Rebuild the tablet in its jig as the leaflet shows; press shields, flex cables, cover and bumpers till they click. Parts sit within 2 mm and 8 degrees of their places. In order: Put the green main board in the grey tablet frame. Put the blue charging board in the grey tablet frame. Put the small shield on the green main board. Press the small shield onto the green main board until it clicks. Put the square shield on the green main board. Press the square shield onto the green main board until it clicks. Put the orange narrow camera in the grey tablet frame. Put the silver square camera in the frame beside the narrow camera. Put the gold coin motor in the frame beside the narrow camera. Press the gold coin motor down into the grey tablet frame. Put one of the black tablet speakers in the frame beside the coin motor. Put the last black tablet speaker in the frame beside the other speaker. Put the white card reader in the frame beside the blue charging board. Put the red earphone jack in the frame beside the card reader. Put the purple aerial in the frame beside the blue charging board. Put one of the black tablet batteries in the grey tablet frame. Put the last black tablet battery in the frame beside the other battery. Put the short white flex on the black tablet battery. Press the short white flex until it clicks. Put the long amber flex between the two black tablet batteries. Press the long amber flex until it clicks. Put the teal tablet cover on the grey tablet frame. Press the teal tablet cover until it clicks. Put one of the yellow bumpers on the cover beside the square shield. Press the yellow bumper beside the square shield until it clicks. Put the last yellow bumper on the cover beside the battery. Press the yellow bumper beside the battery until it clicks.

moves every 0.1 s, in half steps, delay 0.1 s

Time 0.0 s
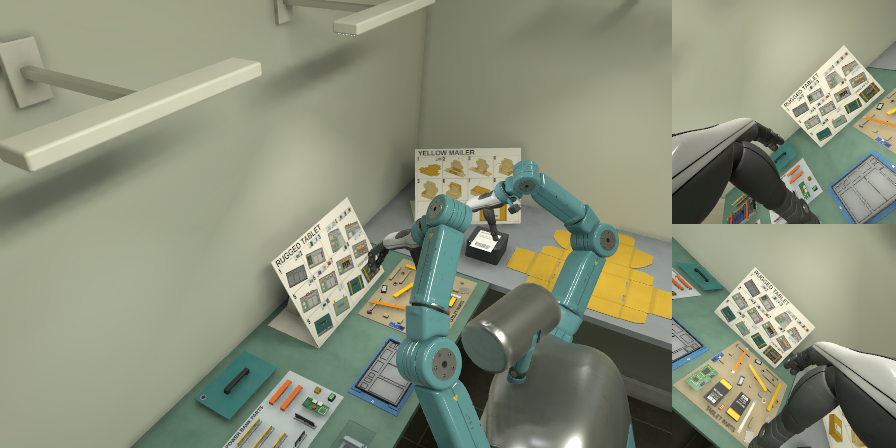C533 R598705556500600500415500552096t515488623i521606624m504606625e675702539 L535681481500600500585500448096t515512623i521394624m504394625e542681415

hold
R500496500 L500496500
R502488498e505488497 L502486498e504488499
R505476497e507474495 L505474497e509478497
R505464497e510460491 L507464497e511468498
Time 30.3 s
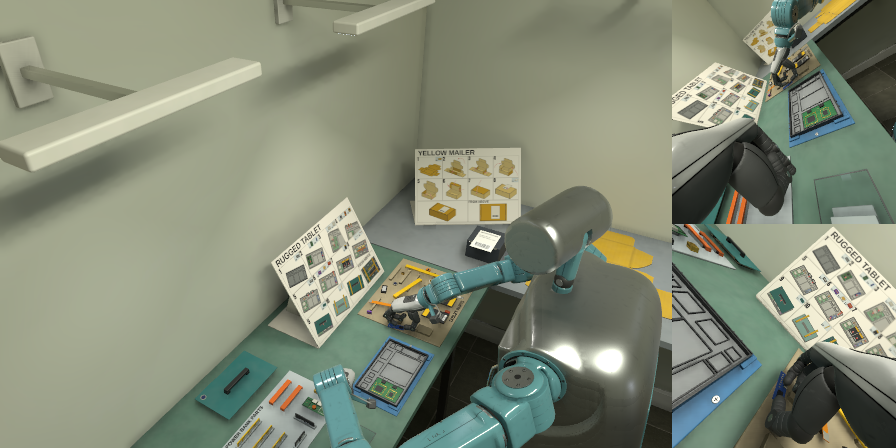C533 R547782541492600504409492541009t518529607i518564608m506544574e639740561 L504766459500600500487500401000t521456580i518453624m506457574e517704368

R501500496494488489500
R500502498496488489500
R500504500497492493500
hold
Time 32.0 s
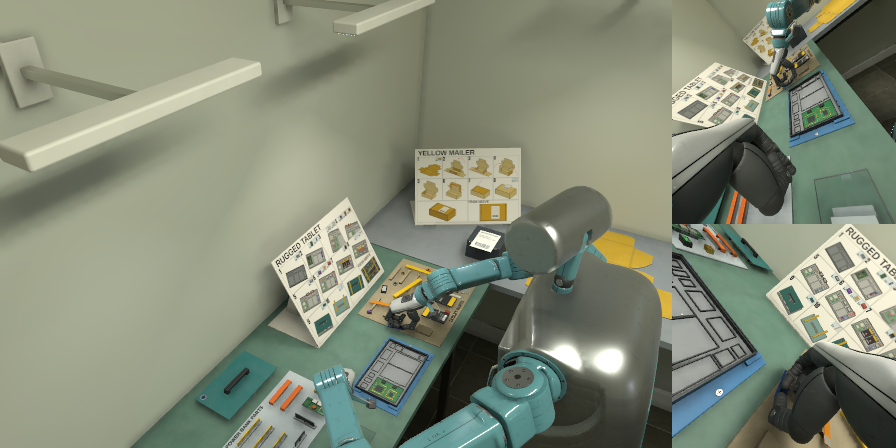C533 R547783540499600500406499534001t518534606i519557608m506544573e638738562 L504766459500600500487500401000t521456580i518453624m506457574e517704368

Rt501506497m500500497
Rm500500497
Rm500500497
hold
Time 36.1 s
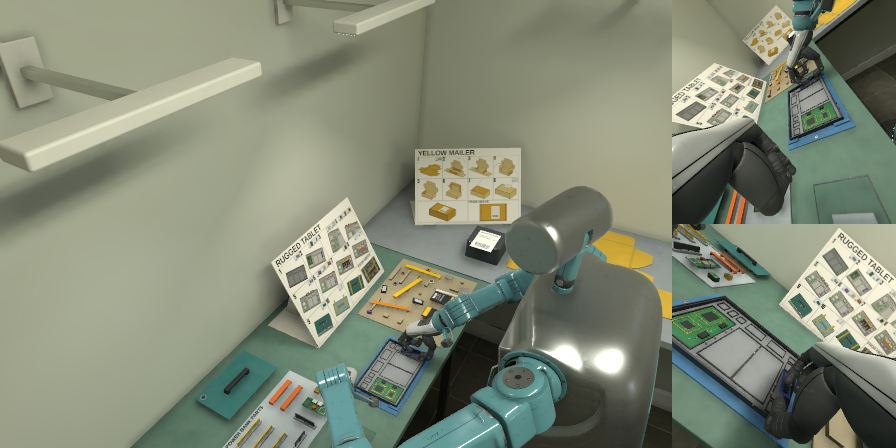C533 R555778512496600492416501555020t517523607i516574608m506543570e632748551 L508767462500600501487501401000t521456580i518453624m506457574e516706370

R542472590502506498500i501496500e561458561 L581510573531500495500
R553484608504508501500i501492499e587450563 L592514582537500496500
R557492617504508501500t500501500e601442560 L597514587541500495500
R557496621504508501500e603430552 L598514590543500495500
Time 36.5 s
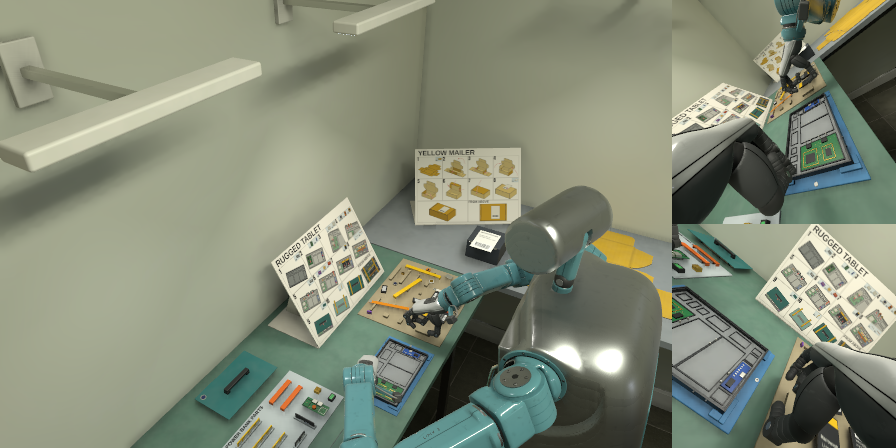C533 R564773532496600494419501559019t516523607i517572608m506543574e648738563 L525769479503597523488523404000t521456580i518453624m506457574e517715375

R557500621504510499500 L597514587543500495500
R556500623504510499500 L595516585543500495500
R556500623504510501500 L582518577541500495500
R557500621506510501500 L568520564535500496500
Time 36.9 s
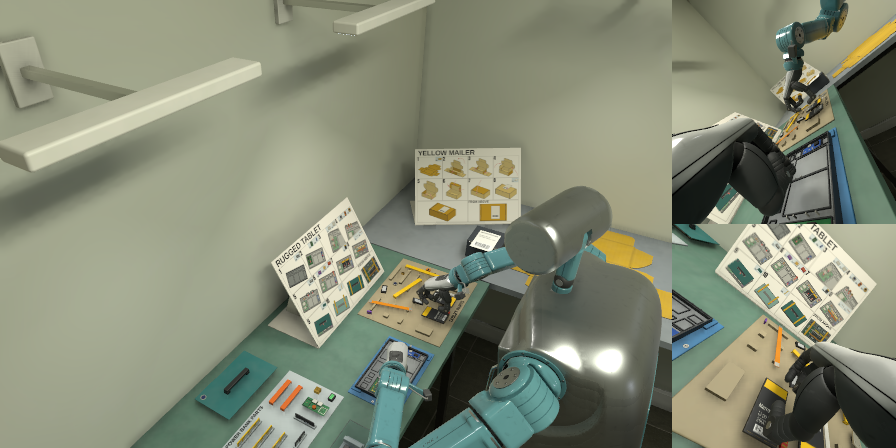C533 R576773558496600497423499564018t517524607i517570608m506543574e668721570 L546772498508585552489552415000t521456580i518453624m506457574e527739383

R557500621506510499500 L549522547525500498500
R555502621504510499500 L531522530
R552504614504508501500 L516518515
R548506601504508501500 L505514505
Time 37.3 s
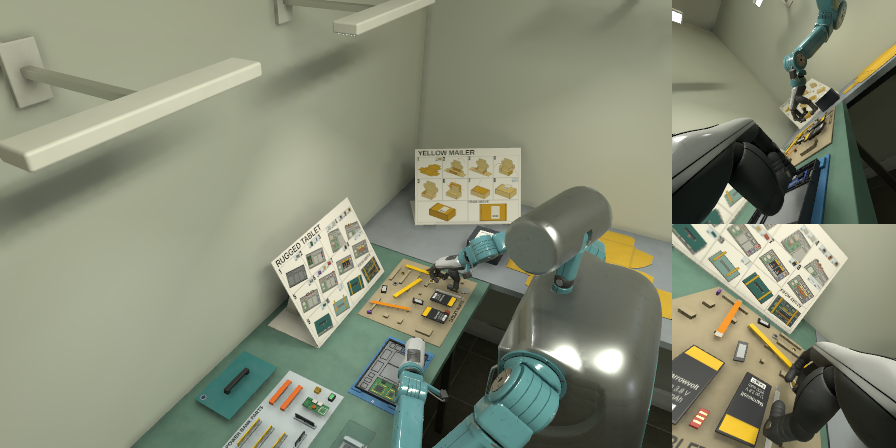C533 R588773584496600501428497569018t517524607i517570608m506543574e679704571 L555776507509577564490564424000t521456580i518453624m506457574e536749388

R539510582504508499500 L500508500
R530516562504508499500 L500506500
R518516538 L500506500
R507508517 L500506502
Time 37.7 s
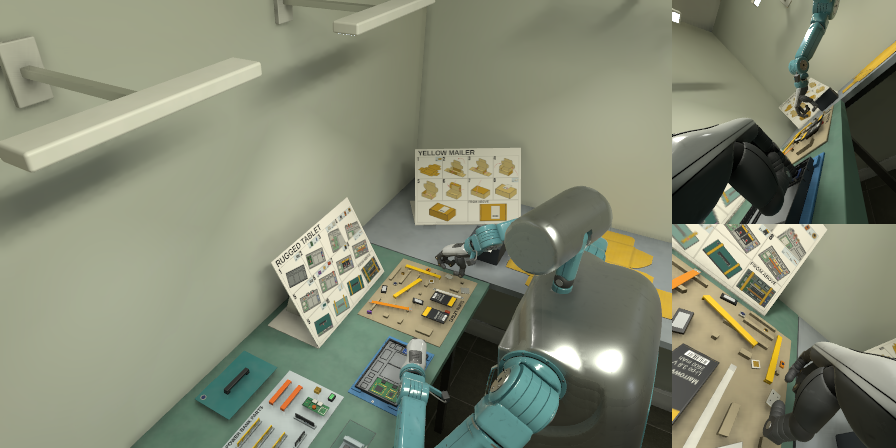C533 R595775600497600503431495573018t517524607i517570608m506543574e681700571 L555777508509577564490564424000t521456580i518453624m506457574e536749388

L498504502
Li499499500
L498504502
hold
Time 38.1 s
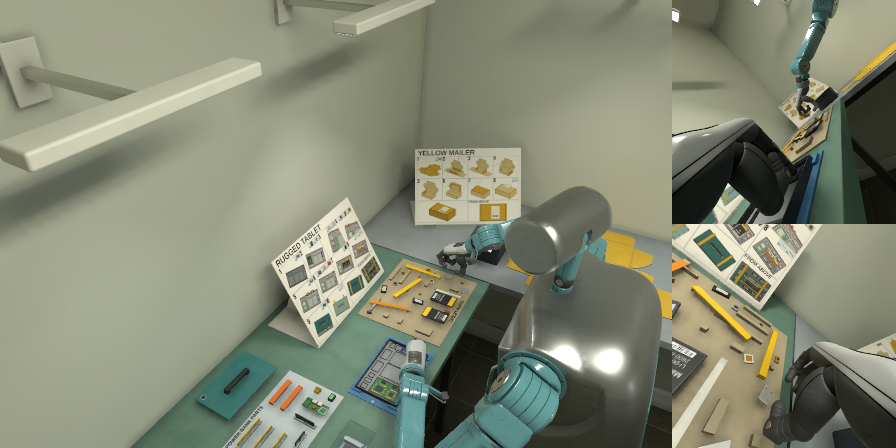C533 R596776601497600503432495573018t517524607i517570608m506543574e681700571 L555778508509577563490564424000t521456580i517453624m506457574e536749389

L500496502
L500486502498500502500
L499478504486500502500
L499476506467500505500i500498501
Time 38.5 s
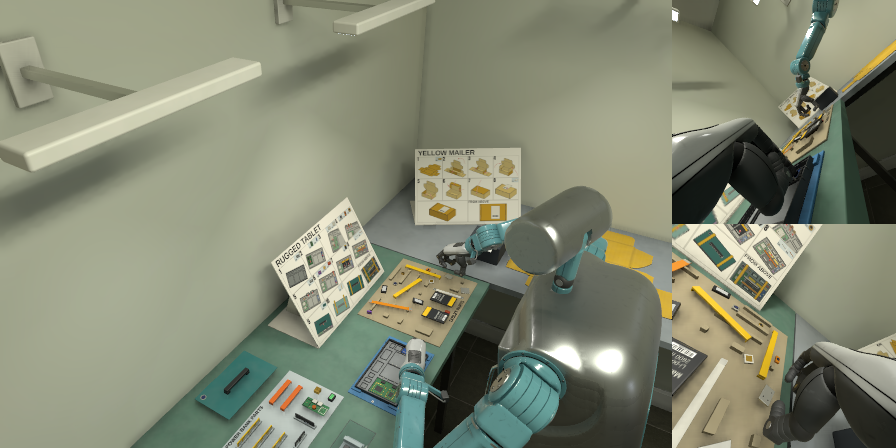C533 R596776601497600504432495573018t517524607i517570608m506543574e681700571 L555776508508578562490563423000t521456580i518454624m506457574e535748390

L501478506454500506500
L503478507448500505500
L503476505457500505500
L504476501471500503500
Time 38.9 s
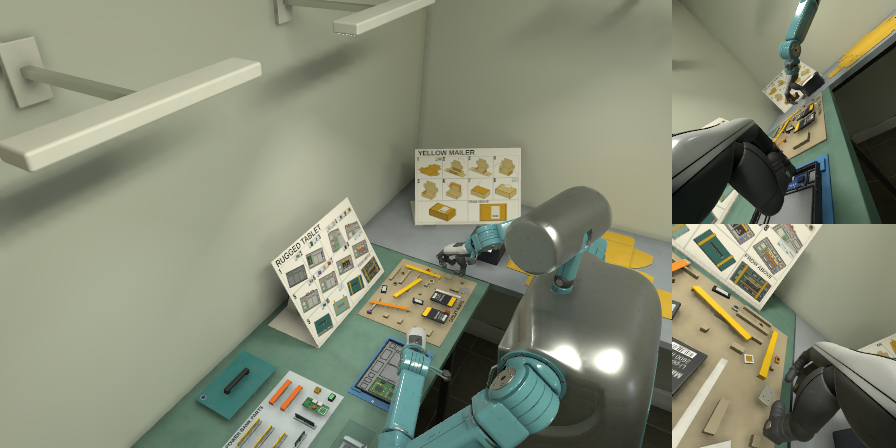C533 R596776601497600504432495573018t517524607i517570608m506543574e681700571 L555772509505594535488535407000t521456580i518452625m506457574e526741403

L502482498486500502500
L500490498
hold
hold
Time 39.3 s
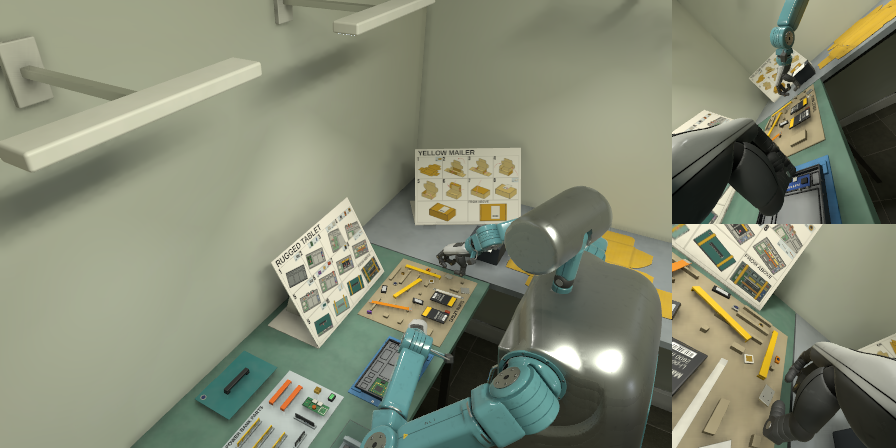C533 R596776601497600504432495573018t517524607i517570608m506543574e681700571 L555769508504597525487526404000t521456580i518452625m506457574e525739406

hold
R495510493
R492520487502502500500
R494526489
R499524496
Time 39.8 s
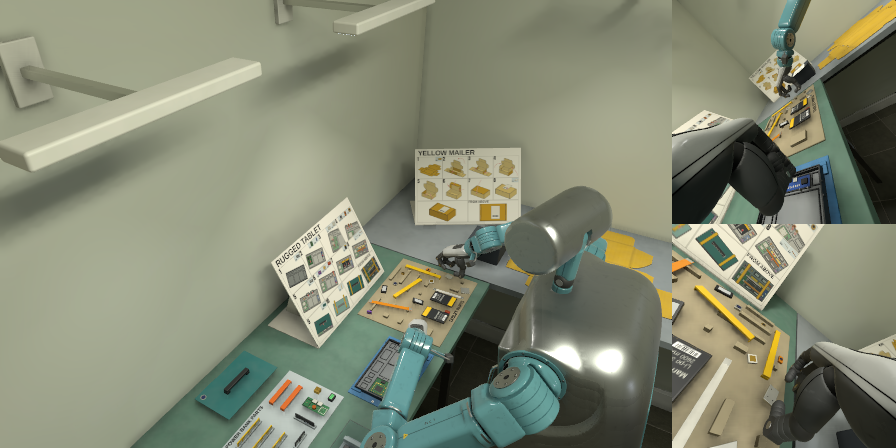C533 R595778599497600504432495573018t517524607i517570608m506543574e680704571 L555769508504597525487526404000t521456580i518452625m506457574e525739406

R500516500
hold
hold
Ri500497500
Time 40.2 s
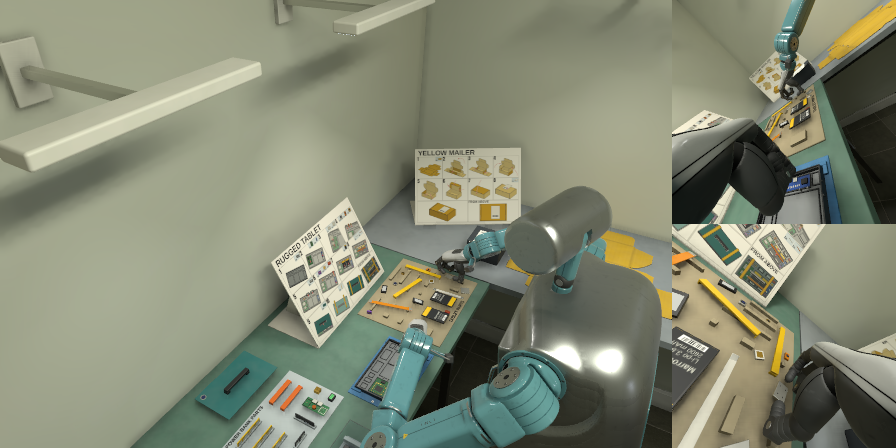C533 R595781599497600504432495573018t517524607i517570608m506543574e680705571 L555769508504597525487526404000t521456580i518452625m506457574e525739406

Rt501506500i501495500
Rt501509500
Ri501495500
Rt500501500i500495500
Rt500495499i500499499
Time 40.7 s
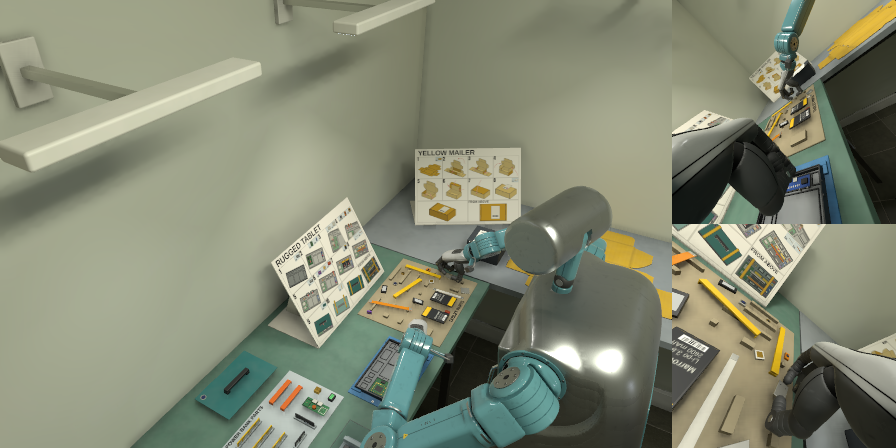C533 R595781599497600504432494573009t517531607i518566608m506543574e680705571 L555769508504597525487526404000t521456580i518452625m506457574e525739406

Rt500497498i500497498
Rt500502498i501495498m500500497
Rt500506498i501494498
Rm500500497
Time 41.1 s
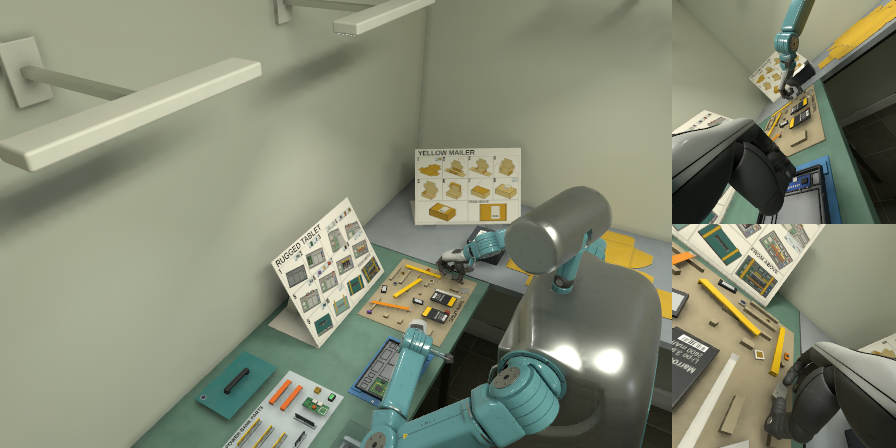C533 R595781599497600504432494573010t517528606i518563607m506543572e680705571 L555769508504597525487526404000t521456580i518452625m506457574e525739406

Ri501494498m500500497
Rm500500497
Rm500500497
Rm500500497
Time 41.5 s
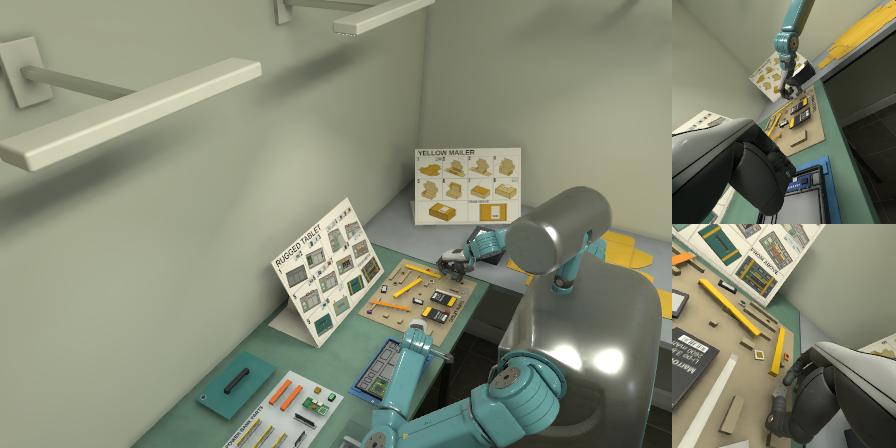C533 R595781599497600504432494573009t517529606i518564608m506543568e680705571 L555769508504597525487526404000t521456580i518452625m506457574e525739406

hold
Rm500500497
R498492498 L494494497
R498476498 L488484490
R489462482500492500500m500501498 L470480471498500502500
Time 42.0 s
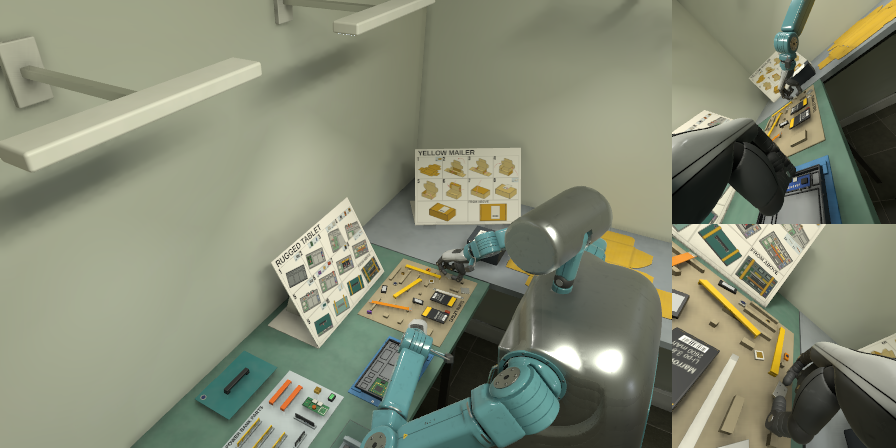C533 R595780599497600504432495573009t517529606i518564608m506544565e680704571 L555769508504597525487526404000t521456580i518452625m506457574e524738405

R476462451500480502500 L448486449494500501500
R460470422500470500500 L427494429489500502500
R450480400500464500500 L415498417488500502500
R444488389498458500500e475536504 L407500411486500502500
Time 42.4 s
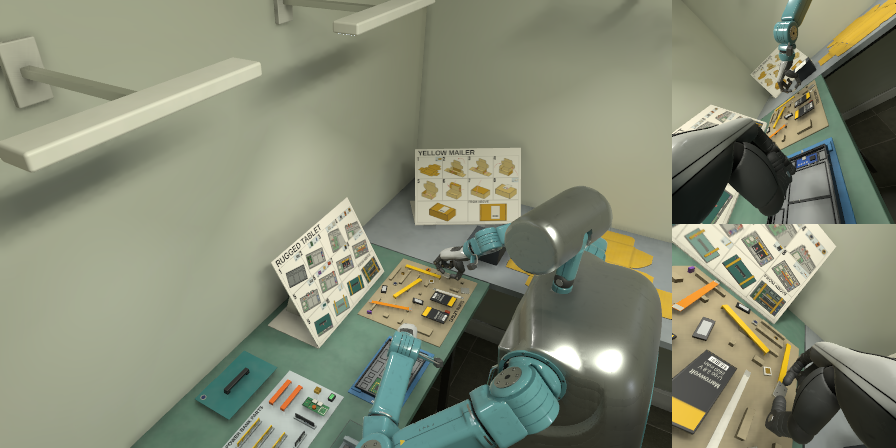C533 R589773587496600504421494562010t517529606i518564608m506544563e679704571 L543766496502598521487521403000t521456580i518452625m506457574e519730391

R444496385498454500500 L406498411484500501500
R442498385500452500500 L406500411484500501500
R443500383500450500500 L407500411484500501500
R440500384500448502500 L413500416484498501500
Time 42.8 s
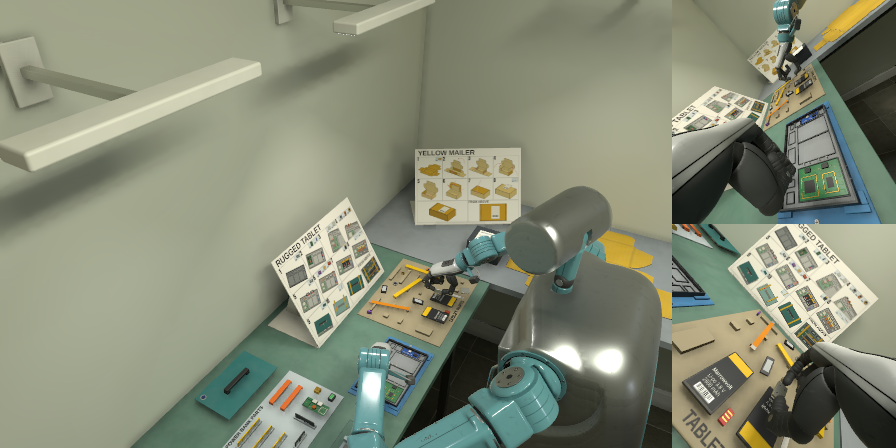C533 R577772563495600502406495532010t517529606i518564608m506545563e671716571 L523766477501600510487510401000t521456580i518452625m506457574e518718375

R442500385498446500500 L422500424486500502500
R442500385498446500500 L436500436489500502500
R442500385500444500500 L449500451494500501500
R442500385500444500500e407538486 L467500468
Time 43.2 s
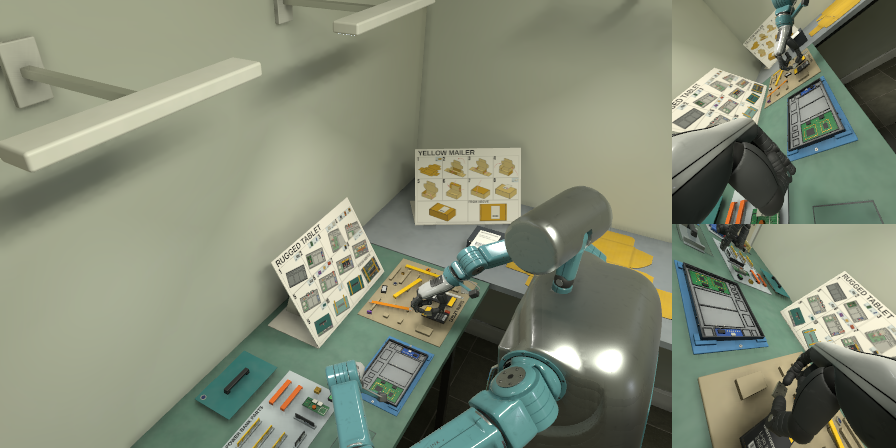C533 R564772538495600500400495494010t517529606i518564608m506545563e655728569 L507766461500600501487501401000t521456580i518452625m506457574e519713368

R442498387500446500500e399532483
R442498387498446502500e395528474 L496500497
R442500385498448500500e392524466
R442500385500450500500e390516457
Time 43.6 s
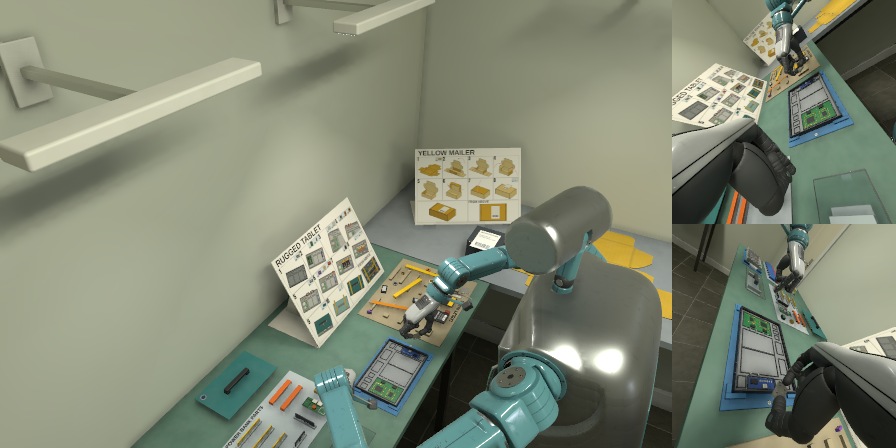C533 R552772514495600498411495455010t517529606i518564608m506545563e633734564 L504766459500600501487501401000t521456580i518452625m506457574e520712367

R442500385500452502500
R444504389500454502500
R447508396498458500500
R454518409498464500500
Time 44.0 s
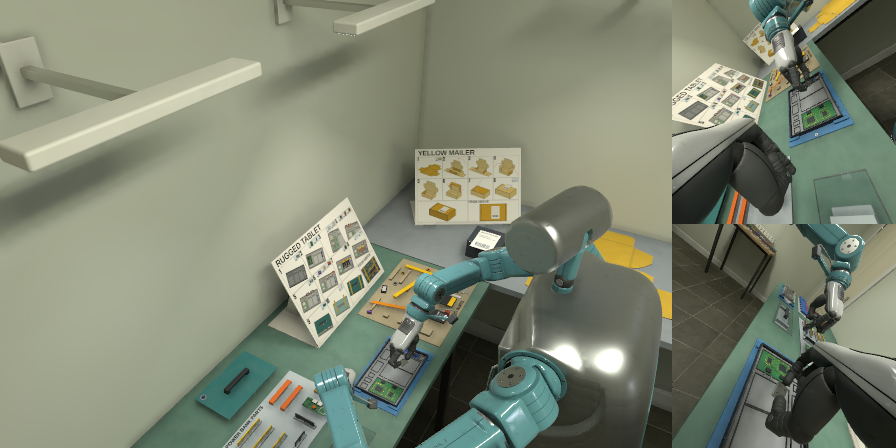C533 R540772490496600497431495428010t517529606i518564608m506545563e611735552 L504766459500600500487500401000t521456580i518452625m506457574e520712367

R465528431500470502500
R479532458500478502500
R491530482
R501524496
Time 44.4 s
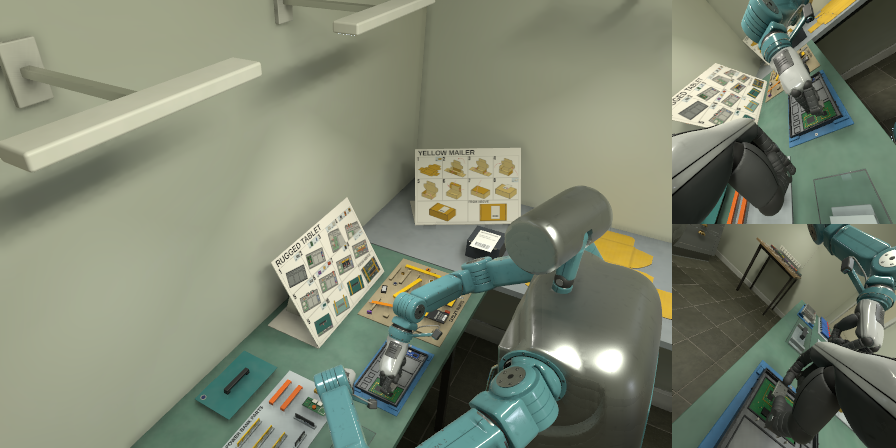C533 R533778478497600496447495415010t517529606i518564608m506545563e603736544 L504766459500600500487500401000t521456580i518452625m506457574e520712367

hold
R500502502
hold
hold
R498502502500496500500t500503499i501494497
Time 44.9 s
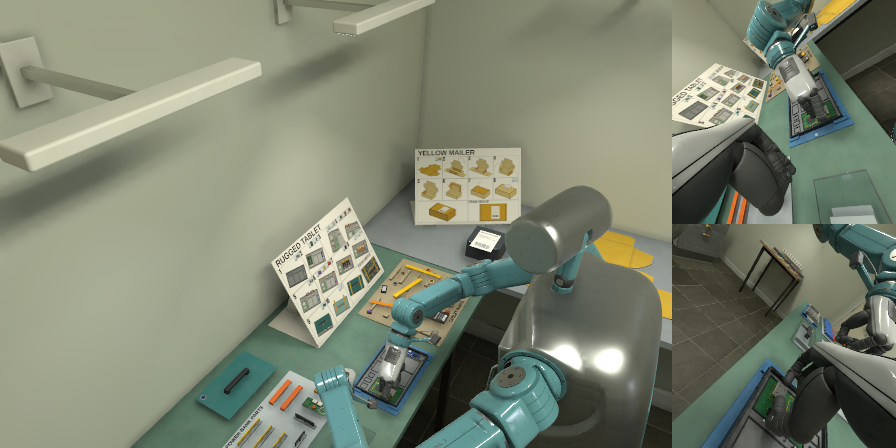C533 R534780477497600495447494416010t517529606i518564608m506545563e603737544 L504766459500600501487501401000t521456580i518452625m506457574e520712367

R496506501500492500500t500502499
R496508501500492500500t500501499i501495497
R498508500500494500500i501497498
Rt500501500i500499500
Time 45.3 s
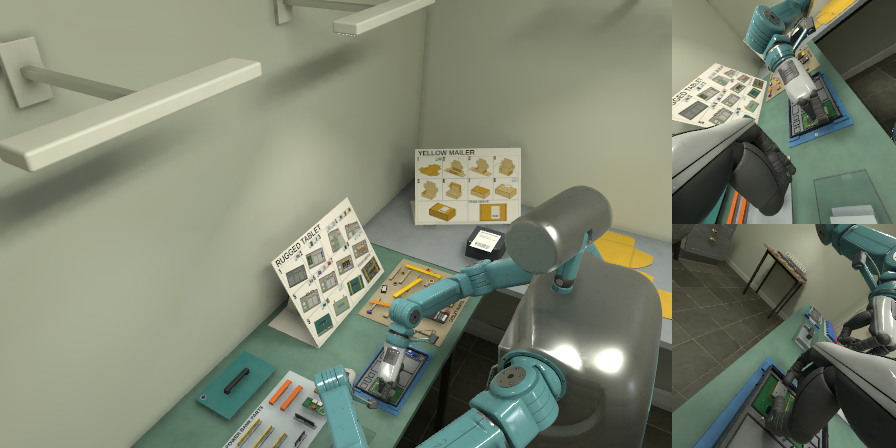C533 R533781478497600495451494413010t518529607i518563608m506545563e602737543 L504766459500600500487500401000t521456580i518452625m506457574e520712367

Rt499500500i500501501
Rt500499500i500502501
Rt500498500i500503500
Rt500495500i499506500m500499502
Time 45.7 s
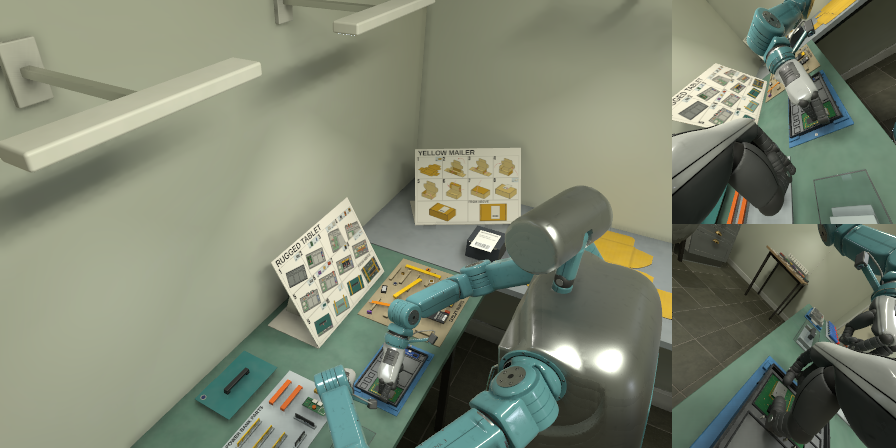C533 R533782478497600495451494413011t517528607i518564608m506545563e602737543 L504766459500600500487500401000t521456580i518452625m506457574e520712367

hold
Ri499505500m500500502
hold
Rt499499500
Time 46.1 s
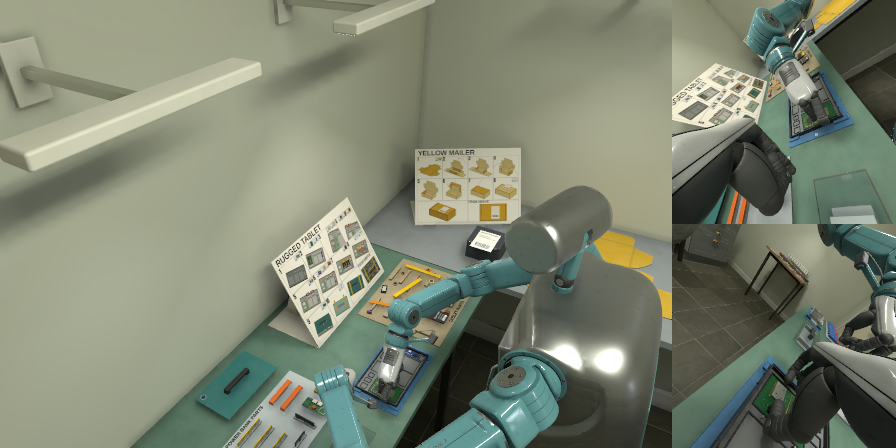C533 R533782478497600495451494413018t517524607i517570608m506544565e602737543 L505766459500600500487500401000t521456580i518452625m506457574e520712367

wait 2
R505484507t499496499i499506500m500499504 L517504509
R511468518m500500506 L535508522
R529466545500498500500t500497500i499503500m500500506 L555514534508500499500
R547478573t501500500i500499500m500500505 L570518542518500499500
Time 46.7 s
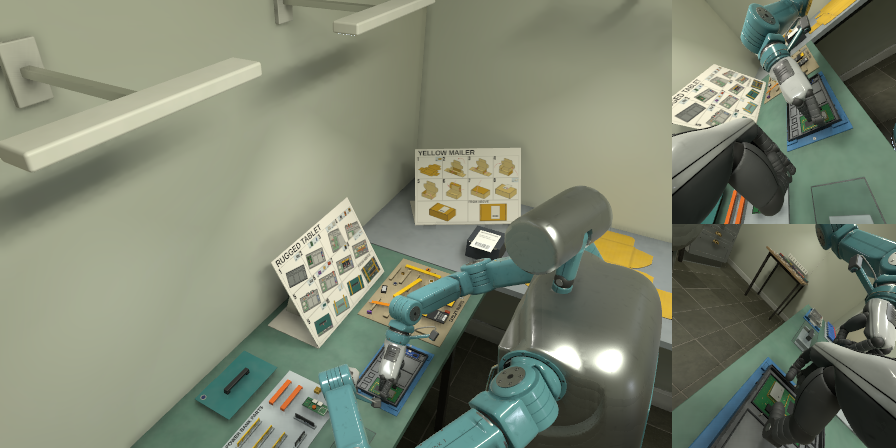C533 R535777480497600495452494413024t516520606i516575608m506544570e605735548 L509767462500600501487501401000t521456580i518452625m506457574e520714368

R561488595500498498500 L581522548525500498500
R569494605500496500500t500501500m500500502 L585524549527500496500
R573498610500496500500 L576524543525500496500
R572500612500496498500m500500501e593472560 L563522537521502497500
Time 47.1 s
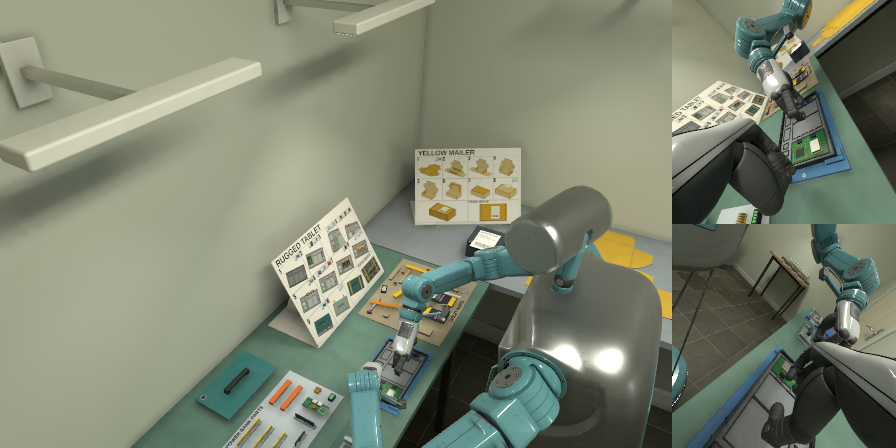C533 R548775500496600495453494412022t517521606i516573608m506544573e623732562 L526772472502598518488518402000t521456580i518452625m506457574e523722369

R572502612500496498500e593466552 L541522523512500498500
R570500611500496498500 L522522514504500499500
R571500609500496498500 L509518506
R572500612500496498500 L502514502
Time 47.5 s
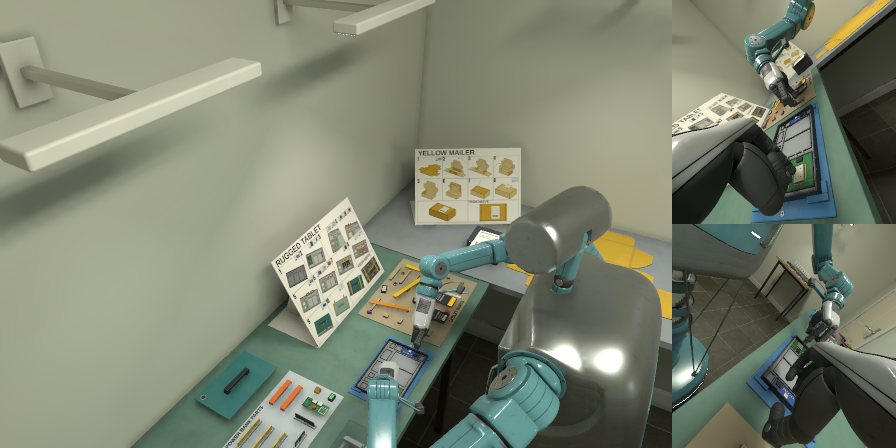C533 R563775524497600495456494411022t516521606i516573608m506543574e642725571 L534776477503597525488526404000t521456580i518452625m506457574e524727371

R572500612500496500500 L498512498
R572500612500494500500 L498510498
R570502611 L500510498
R570502611500496498500 L498514498
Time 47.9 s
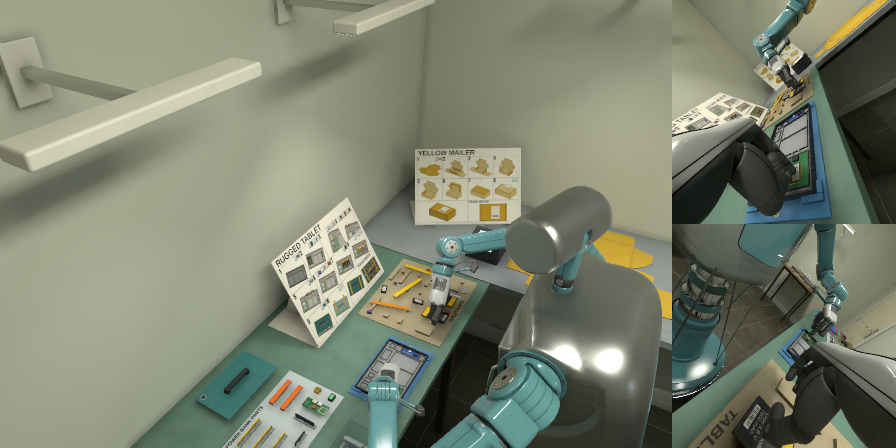C533 R579775547497600495459494409022t516521606i516573608m506543574e658718574 L534778477503597526488526404000t521456580i518452625m506457574e525728371

R571502609502496498500 L498516498
R569502607502496498500e532468503 L499520496i499500500
R563504598500496498500 L499524496
R554506586 L499526496i499499500
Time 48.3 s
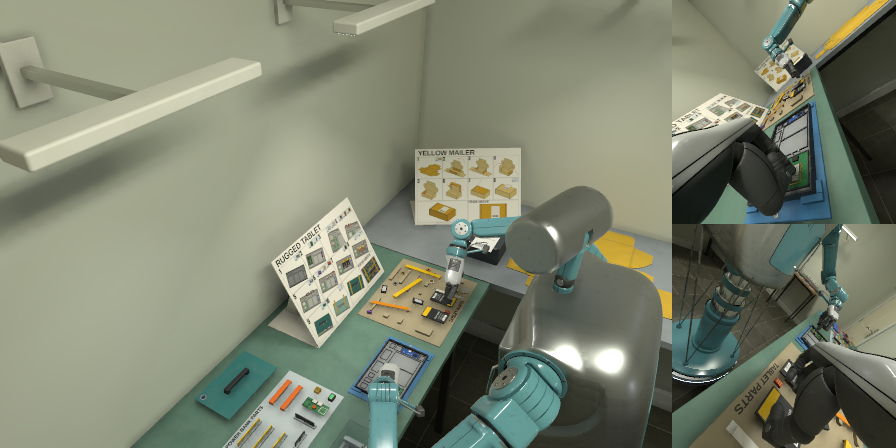C533 R594775570498600495461495408022t516521606i516573608m506543574e666712574 L534778477503596527488527405000t521456580i517453624m506457574e525727370

R542512566500496498500
R529514547
R514512527
Li499497501
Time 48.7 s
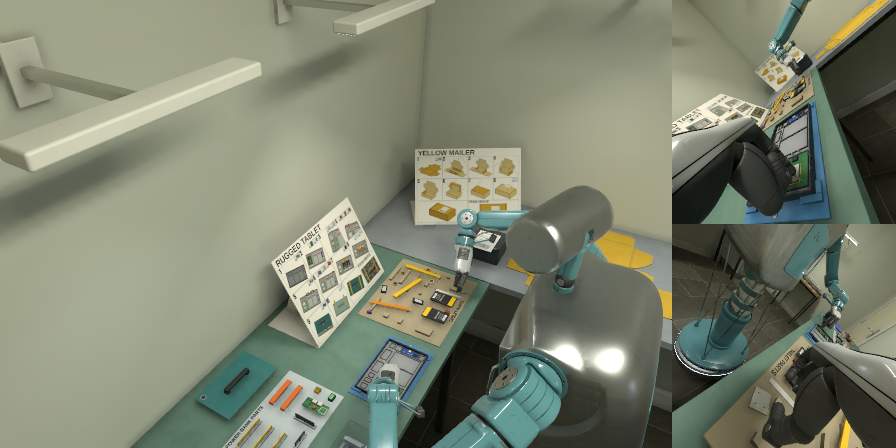C533 R602777582498600495463494407022t516521606i516573608m506543574e666712574 L534778477503596527488528405000t521456580i517454624m506457574e525728371

R498500502502500500500
hold
R498500500 Li499497501
Li499496501
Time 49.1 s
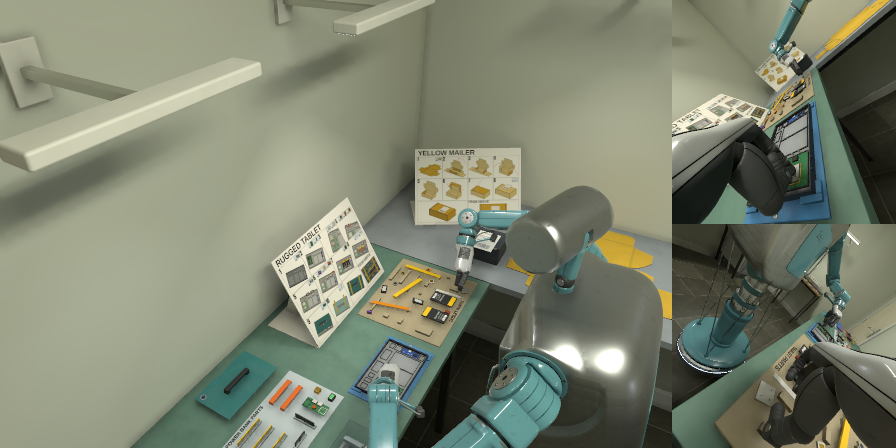C533 R602777583498600496463495407022t516521606i516573608m506543574e666712574 L534778477503596527488528405000t521456580i517453624m506457574e525728370

R500504500 L499516496
R504508499 L499496496
R507510497500498500500 L488470490492500501500
R509510495 L467446482488500502500
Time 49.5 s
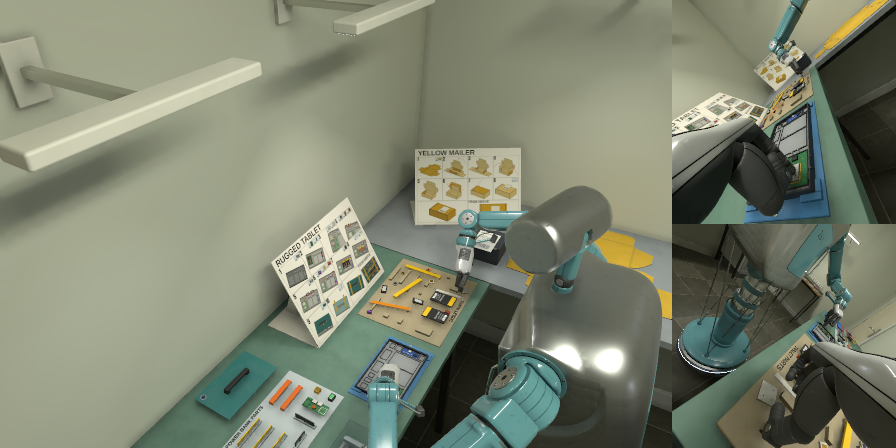C533 R603779583498600495463495407022t516521606i516573608m506543574e666712574 L533776476503597524488525404000t521456580i517453624m506457574e524726370

R509510497 L443444466481500503500i499498501
R506510499 L419458452475500504500i500498501
R504510499 L408474446475500504500i500499500
R502512498 L411488449477500502500
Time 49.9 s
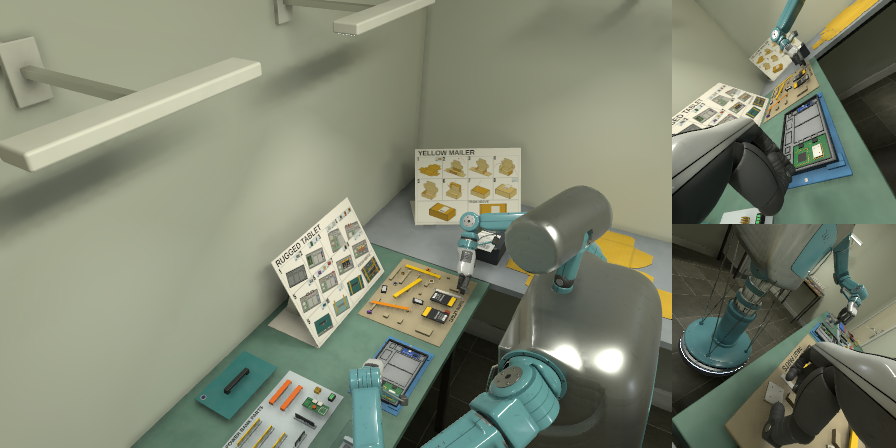C533 R604781582498600496464495407022t516521606i516573608m506543574e667712574 L517767467500600509487509401000t521456580i517451625m506457574e520716368

R500512500 L426496455482500501500
R500512500498498500500 L443498466488500502500
R500510500t501505500i501494500 L463500478i500498501
Rt501510500i501489500 L484500489
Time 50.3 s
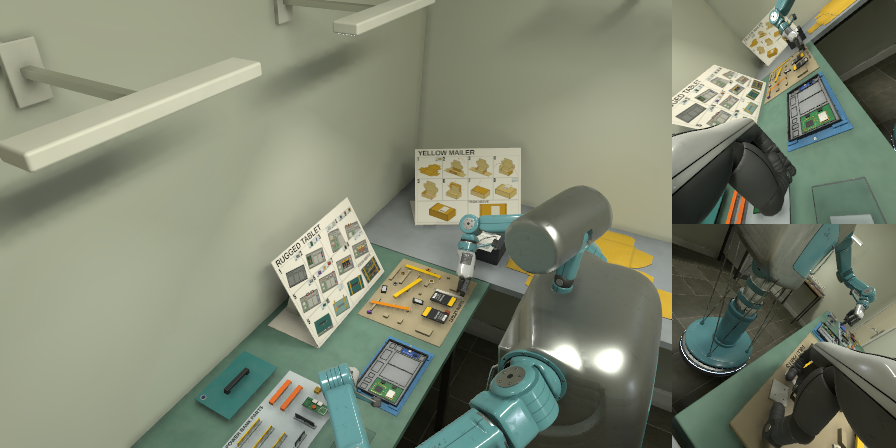C533 R604783582498600495464494407021t517521606i517572608m506543574e666713573 L505766459500600500487500401000t521456580i518454624m506457574e520713367

Rt500502499i500498499
Rt500504499i500498499m500500497
Rt500505498i501497498 L500502500
Rm500500497
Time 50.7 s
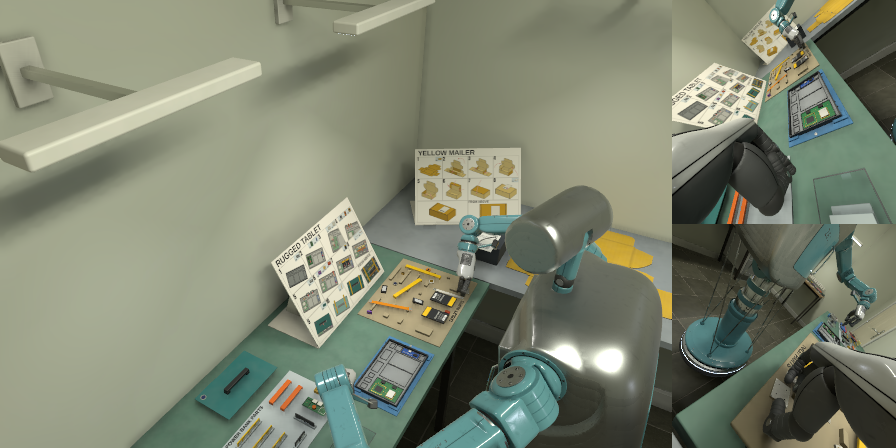C533 R604783582498600495464494407013t518527606i517567607m506544572e666713573 L504766458499600500487500401000t521456580i518453624m506457574e520713367

Rm500500497
Rt500502500m500500497
Rt500502500i500499500m500500497
Rt500502500i500498500m500500497
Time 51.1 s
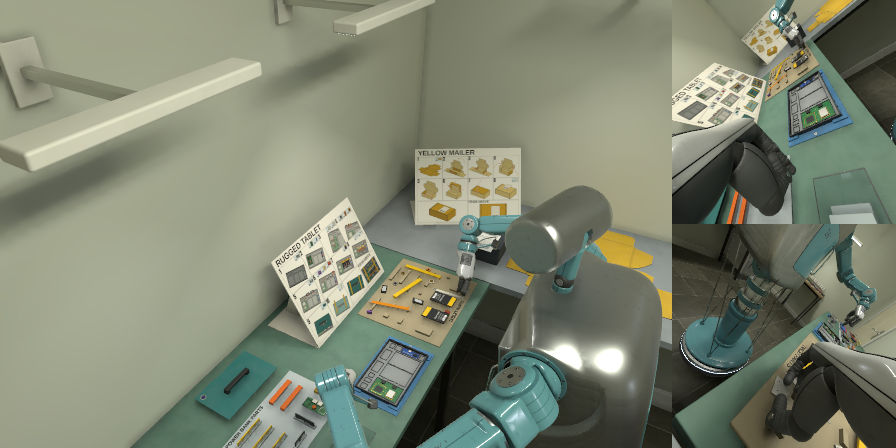C533 R604783582498600495464494407007t518531605i518563606m506544569e666713573 L504766458499600500487500401000t521456580i518453624m506457574e520713367

Rt500503500i500497500m500500497
Rt500504499i500496499m500500497
Rm500500497
Rt499497502i499502502m500500506
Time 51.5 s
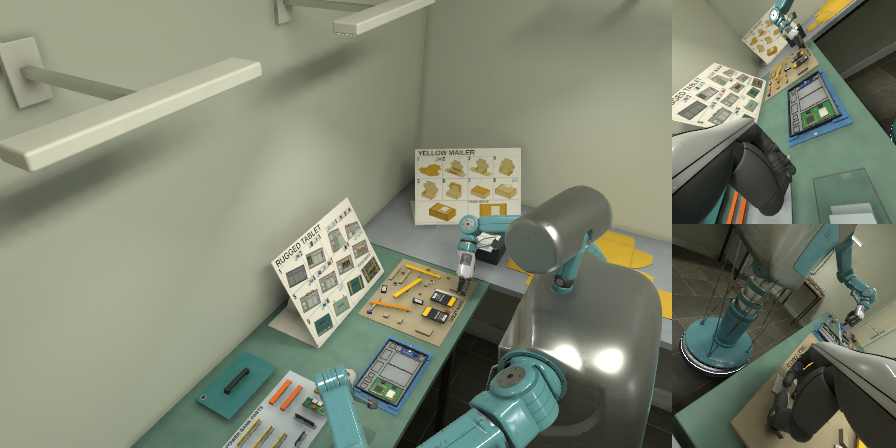C533 R604783582498600495464494407001t518535604i518559605m507544565e666713573 L504766458499600500487500401000t521456580i518453624m506457574e520713367

Rt499494502i499505502m500501508
R502500500t499488503i498511502
R502500500502502498500t499486502i498515501m500500505
R502500500t499488502i498514501m500500502
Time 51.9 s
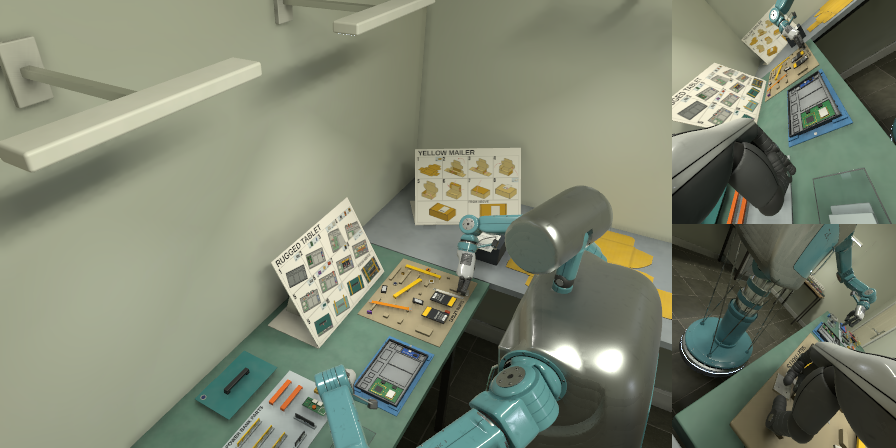C533 R605783582498600495464495407016t517525607i517569607m507544573e667713573 L505766458499600500487500401000t521456580i518453624m506457574e520713367

R502500500500500500500t499492499i499511500
Rt499499499i499506500
Rt500502499
Ri500500501
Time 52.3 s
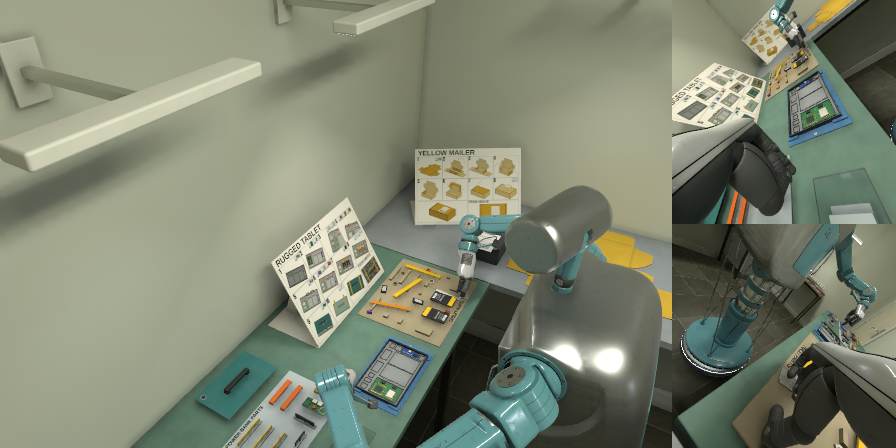C533 R605783582498600495464495407027t516519606i516579607m507544574e667713573 L505766458499600500487500401000t521456580i518453624m506457574e520713367

Ri500498501
Ri500497501
R500494500i500496500
R500476500
R494468501i500497500
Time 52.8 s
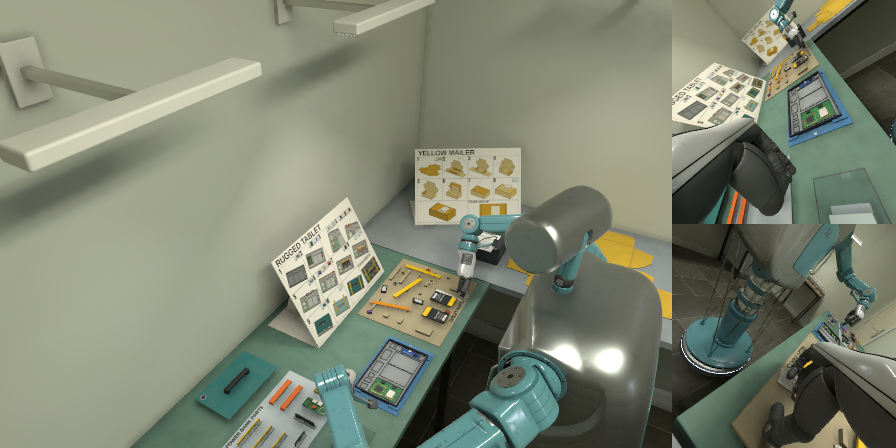C533 R605782582498600495464495407024t517521606i516576608m507544574e667712574 L504766458499600500487500401000t521456580i518453624m506457574e520713367

R485478506i500498500
R483492505
hold
hold
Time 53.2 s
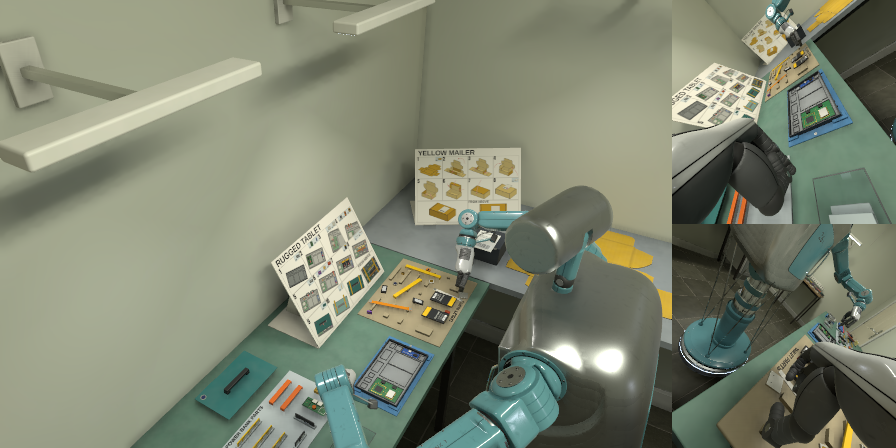C533 R602778583498600495464495407022t517521606i516573608m507544574e666712574 L504766458499600500487500401000t521456580i518453624m506457574e520713367

R500500500
hold
R498500498t500501500i500499500
R500502488500494502500t500502499i500497499
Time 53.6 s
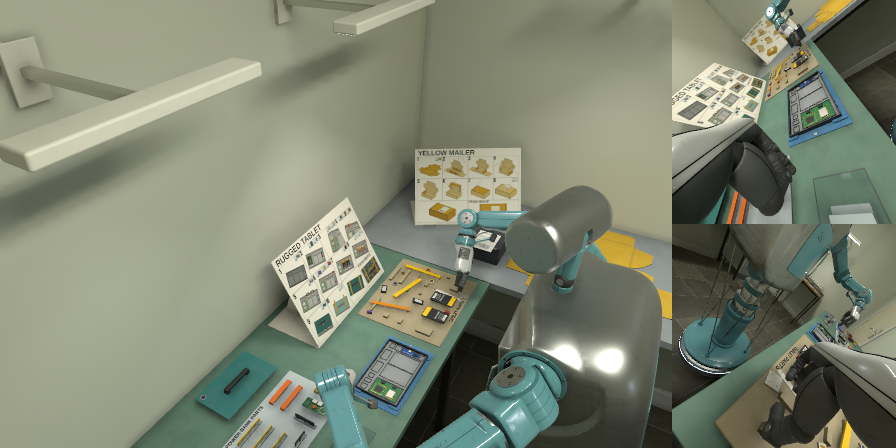C533 R602778583498600495464495407022t517521606i516573608m507544574e666712574 L504766458499600500487500401000t521456580i518453624m506457574e520713367

R500506476500486502500t500501500i500499500
R499512469500482500500
R499518469500482500500
R499522482
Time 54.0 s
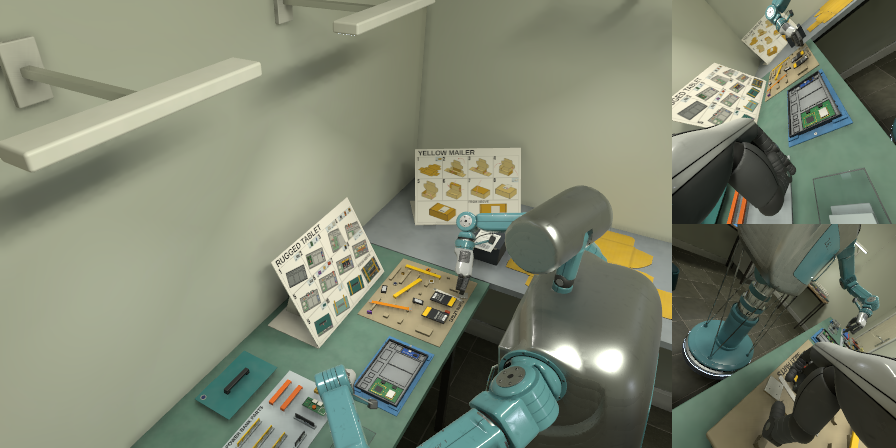C533 R602779578498600495473495404020t516522606i517572608m507544574e665713574 L504766458499600500487500401000t521456580i518453624m506457574e520713367

R499522492500496500500
R500516500
hold
hold
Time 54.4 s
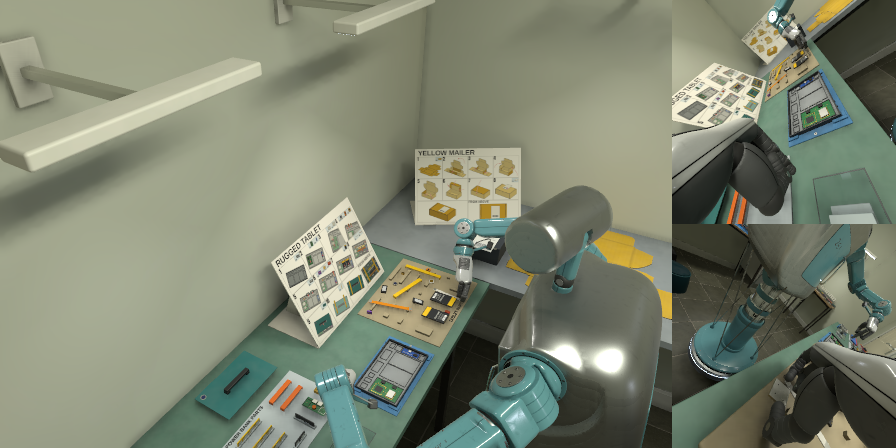C533 R602783576498600495476495403020t516522606i517572608m507544574e664715573 L504766458499600500487500401000t521456580i518453624m506457574e520713367

Rt500501500i500498500
Rt501504500i501495500
hold
Rt501504500i501495500
Ri500495500
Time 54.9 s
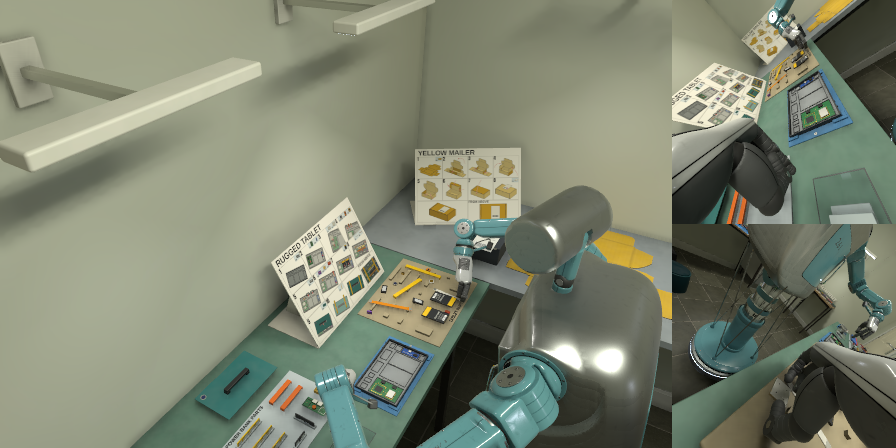C533 R602783576498600495476495403015t517525606i517568608m507544574e664715573 L504766458499600500487500401000t521456580i518453624m506457574e520713367

Rt500502500
Rt500499500i500499500
Rt500500499i501498499
Rt500502499i501496498m500500497
